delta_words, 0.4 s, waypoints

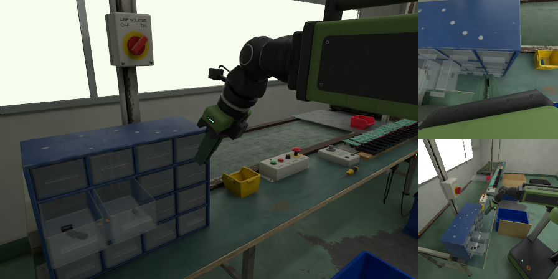R -15 236 558, -41 86 32, 61 0 79, 8. Camera 493, 0 33 94, 100 0 0

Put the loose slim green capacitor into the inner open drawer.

R left 146 up 1 near 98 ccw 7 tipleft 1 close 8
